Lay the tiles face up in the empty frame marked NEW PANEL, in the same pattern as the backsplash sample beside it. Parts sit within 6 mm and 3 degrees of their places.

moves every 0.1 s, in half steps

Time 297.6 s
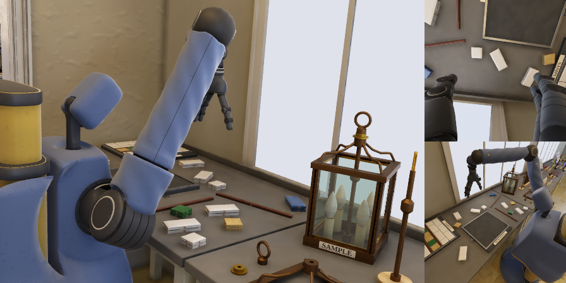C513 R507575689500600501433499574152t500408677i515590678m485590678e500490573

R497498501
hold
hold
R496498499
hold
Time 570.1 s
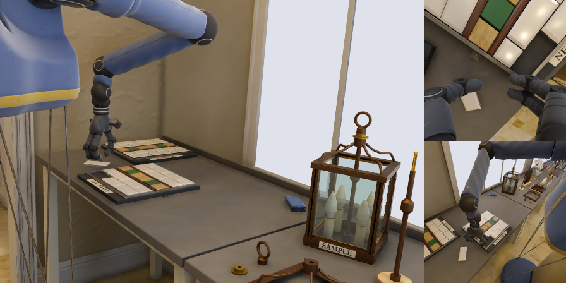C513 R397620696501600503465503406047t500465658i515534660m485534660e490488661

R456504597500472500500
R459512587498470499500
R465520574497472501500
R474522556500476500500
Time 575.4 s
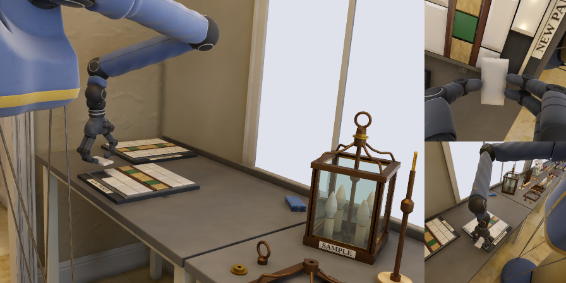C513 R399620681505600507435509424042t500464660i515529660m485528660e492493658

R518518432501536496500e504490500
R511518455501526498500e496486505
R506516474499516497500
R501508486
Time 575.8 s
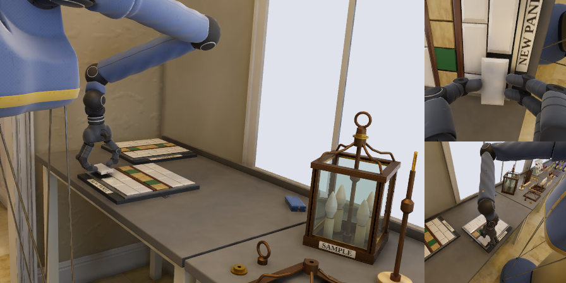C513 R402625670508599507421511439042t500464660i515529660m485528660e492492658

R500502494498502499500
hold
hold
hold
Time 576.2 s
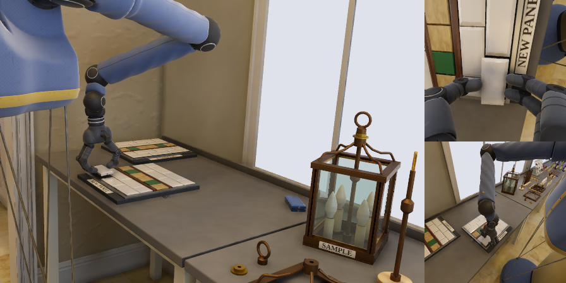C513 R403625670508599506421510440042t500464660i515529660m485528660e492493658

hold
hold
R496498499504500501500t500507498i500494497m500494497
R495500496506500502500
R495504496506500502500
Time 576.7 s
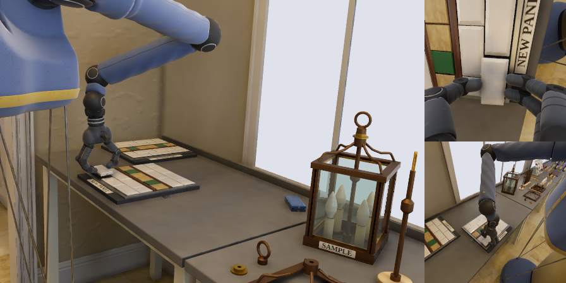C513 R402625669507599508421511440042t500464660i515528659m485528659e493493657

R496506499
R496508499502500501500
R496508499
R496506499
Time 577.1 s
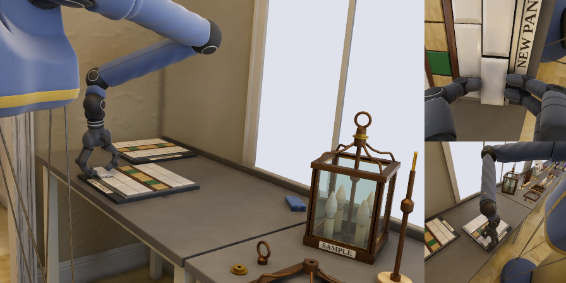C513 R402628669506599510421511440042t500464660i515528659m485528659e494495656

hold
R499500497
R500498496
R499498497496500499500
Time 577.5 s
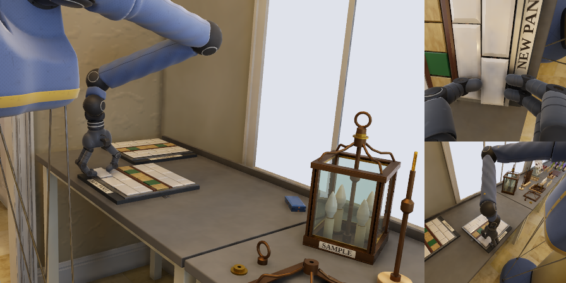C513 R402628669506599510421511440042t500464660i515528659m485528659e494496656

R497500501493500495500
R497500501
hold
hold
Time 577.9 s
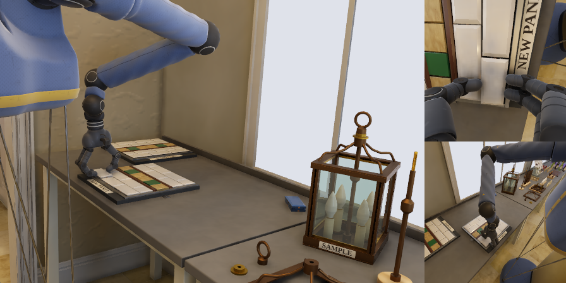C513 R402629669508599507421511440042t500464660i515528659m485528659e492496657

hold
hold
hold
hold
Rt500504499i500497499m500497499
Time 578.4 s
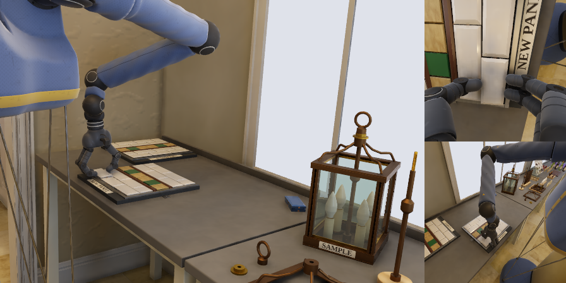C513 R402629669508599507421511440042t500464660i515528659m485528659e492496657

Rt500500501i500499500m500499500
Rt500499502i500502500m500502500
Rt500498503
Rt500499500i500505500m500505500
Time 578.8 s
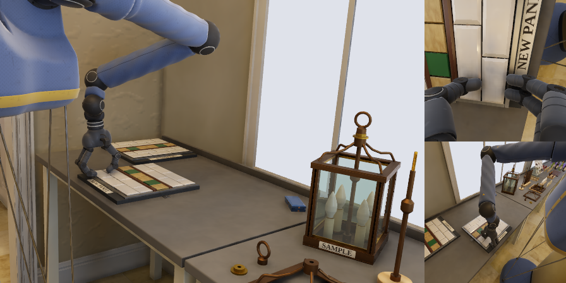C513 R402628669508599507421511440045t500462663i515529659m485529659e492496657

Rt500502497i500505501m500505501
R498492499t500502496
R498486499
R499474497
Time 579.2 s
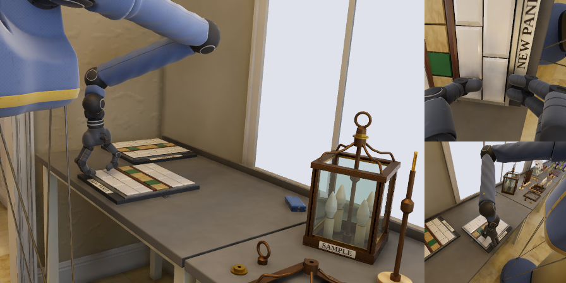C513 R403627669508599507421511440047t500464659i515534660m485534660e492495657

R503460497
R514450492497500501500
R527448485497500503500e542456476
R544454476497500503500e563456460
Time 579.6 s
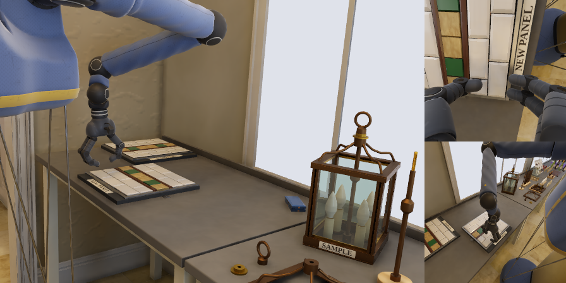C513 R407616666507600506421509440047t500464659i515534660m485534660e497487655

R561462470497498503500e574462443
R573474462496498505500e586470424
R581482459496500505500
R583482457497500503500
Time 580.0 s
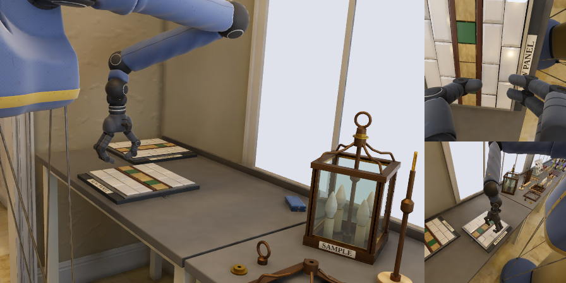C513 R424611658503600504421505439047t500464659i515534660m485534660e515480640

R581468459497500503500
R575448463497500503500
R562424468497500503500e560428414
R544414476495500502500
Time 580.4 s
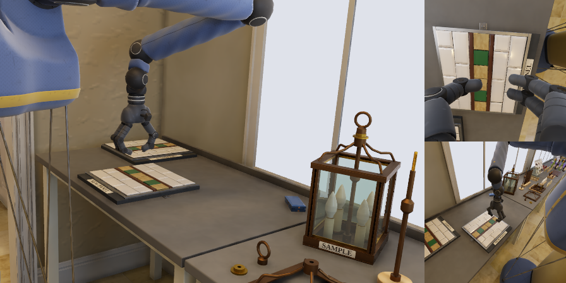C513 R440598650501600502421502439047t500464659i515534660m485534660e530470620

R526418484
R514440492
R505470498
R498492499
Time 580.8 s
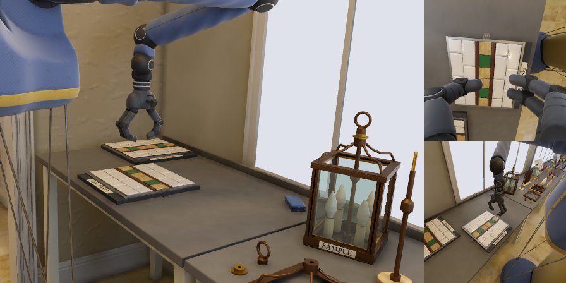C513 R443588648500600501421501439047t500464659i515534660m485534660e534459613

hold
hold
hold
hold
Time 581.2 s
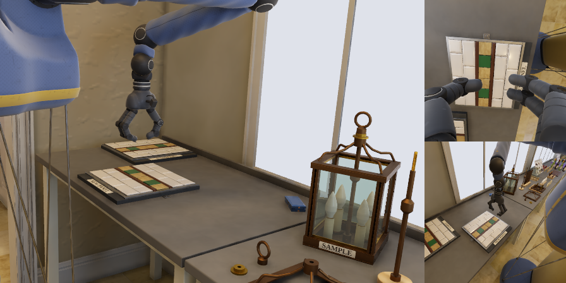C513 R443588648500600500421500439047t500464659i515534660m485534660e534459614

hold
hold
hold
hold
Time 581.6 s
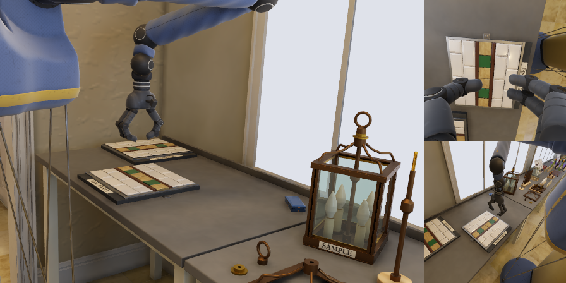C513 R443588648500600500421500439047t500464659i515534660m485534660e534459614

hold
hold
hold
hold
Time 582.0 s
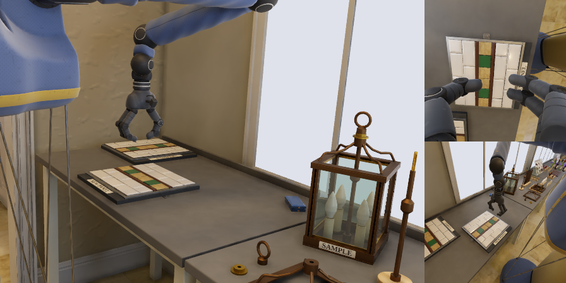C513 R443588648500600500421500439047t500464659i515534660m485534660e534459614

done
